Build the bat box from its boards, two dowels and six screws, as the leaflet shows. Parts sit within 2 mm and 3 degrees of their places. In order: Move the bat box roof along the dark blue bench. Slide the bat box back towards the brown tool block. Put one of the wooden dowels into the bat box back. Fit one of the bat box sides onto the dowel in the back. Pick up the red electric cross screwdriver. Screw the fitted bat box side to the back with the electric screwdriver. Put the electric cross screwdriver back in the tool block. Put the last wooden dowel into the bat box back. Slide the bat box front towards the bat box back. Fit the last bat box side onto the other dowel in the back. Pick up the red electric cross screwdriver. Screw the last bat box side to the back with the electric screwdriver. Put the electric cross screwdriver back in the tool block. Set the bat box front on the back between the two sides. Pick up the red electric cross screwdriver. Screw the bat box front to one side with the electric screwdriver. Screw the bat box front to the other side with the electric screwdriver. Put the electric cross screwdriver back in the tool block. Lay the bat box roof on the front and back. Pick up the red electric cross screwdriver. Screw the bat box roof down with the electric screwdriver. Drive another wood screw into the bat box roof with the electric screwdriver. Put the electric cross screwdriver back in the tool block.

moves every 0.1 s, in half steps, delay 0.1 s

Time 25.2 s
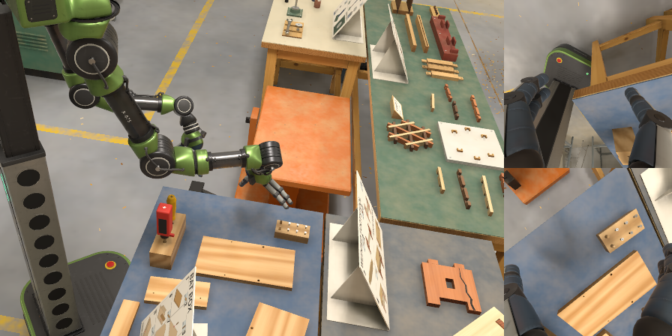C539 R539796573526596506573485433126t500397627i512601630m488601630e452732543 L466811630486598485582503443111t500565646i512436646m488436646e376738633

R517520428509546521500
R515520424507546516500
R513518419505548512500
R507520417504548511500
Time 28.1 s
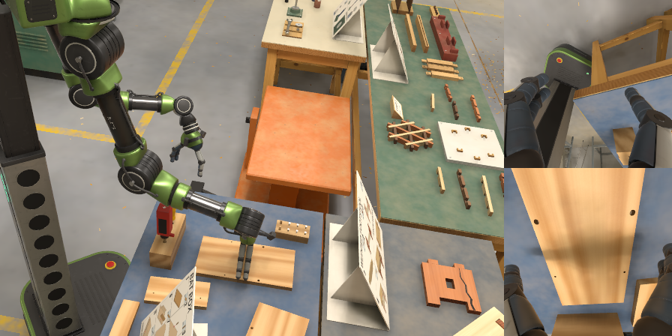C539 R524815527500600500488500401126t500397627i512601630m488601630e441736530 L466812630486598485582503443111t500565646i512436646m488436646e376738633

hold
R499504502
R500512500
R502524501499502502500
R503534503
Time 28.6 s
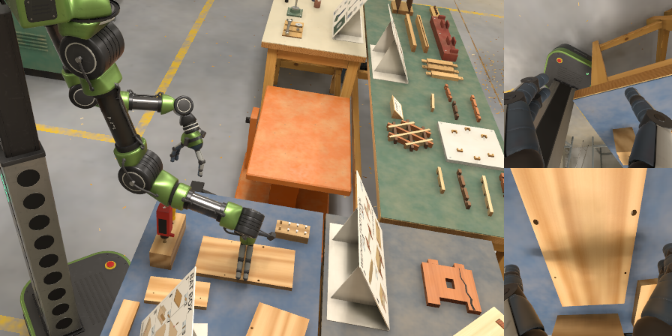C539 R525817527500600500488500401126t500397627i512601630m488601630e442736529 L466812630486598485582503443111t500565646i512436646m488436646e376738633

R502538504
R500538503
R499534502
R497530500
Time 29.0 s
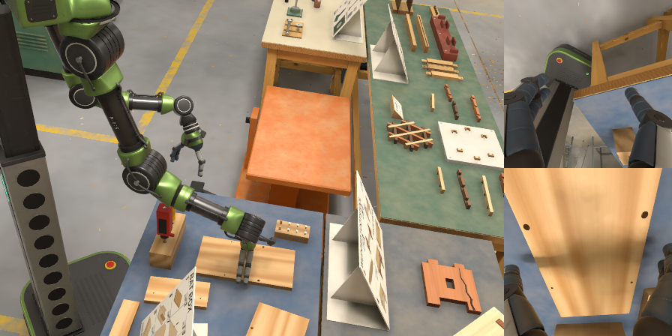C539 R525823527499600500488500401126t500397627i512601630m488601630e445735529 L466812630486598485582503443111t500565646i512436646m488436646e376738633

R497522500
R497514500
hold
hold
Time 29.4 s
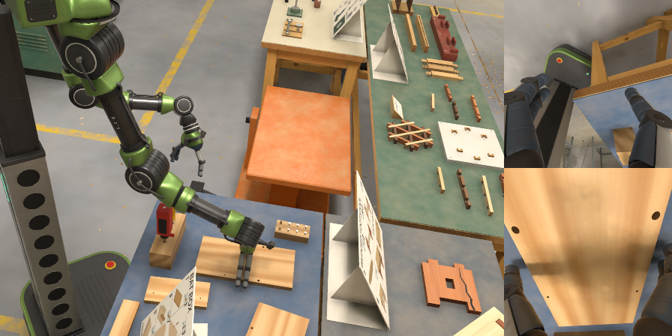C539 R525826527499600500488500401126t500397627i512601630m488601630e447734529 L466812630486598485582503443111t500565646i512436646m488436646e376738633

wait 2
Rt500509506i500490506m500490506
Rt500513509i500487509m500487509
Rt500512508i500487508m500487508
Rt500511508i500490507m500490507
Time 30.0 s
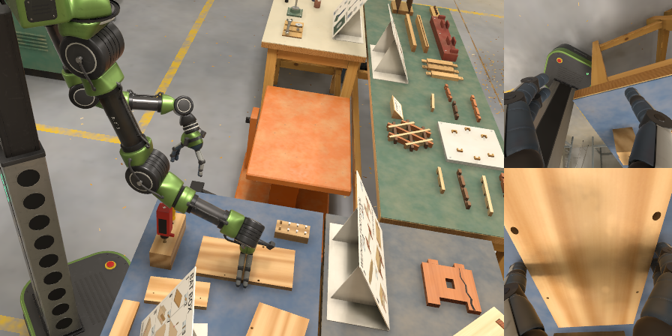C539 R525826527499600500488500401126t500408635i512590637m488590637e447734529 L466812630486598485582503443111t500565646i512436646m488436646e376738633

Rt500505503i500498501m500498501
Rt500507504i500497501m500497501
Rt500506503
Ri500496502m500496502
hold
R497500500498500499500
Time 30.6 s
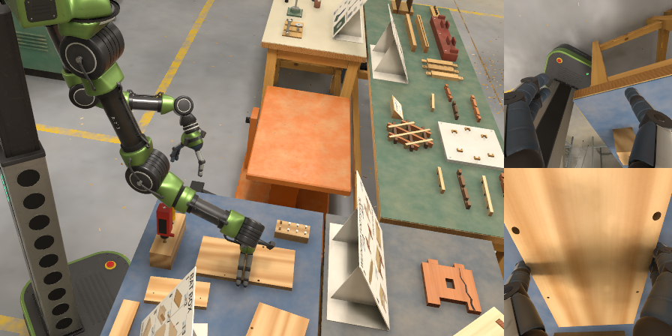C539 R525826527499600500488500401126t500410636i512589637m488589637e447734529 L466812630486598485582503443111t500565646i512436646m488436646e376738633

hold
hold
R499500502500504500500
R499500504500508500500
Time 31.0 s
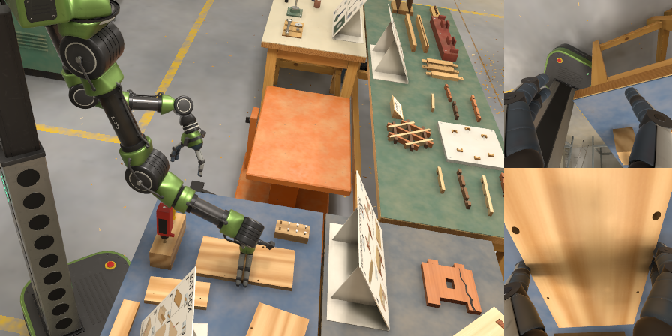C539 R525826527500600500487500401126t500410636i512589637m488589637e447734529 L466812630486598485582503443111t500565646i512436646m488436646e376738633

R498500509500518500500
R496500515498528499500
R495500522498540499500t500504503i500495503m500495503
R494500529500548500500
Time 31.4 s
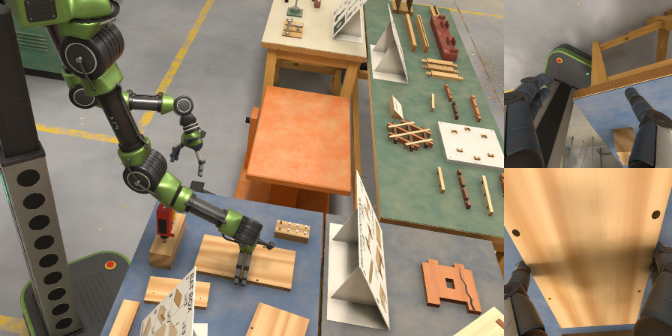C539 R525826529500600500476500403126t500410636i512589637m488590636e444736530 L466812630486598485582503443111t500565646i512436646m488436646e376738633

R492502538500552500500
R491502545500554500500
R487502552500554500500i500497502m500493504
R482502561500554500500
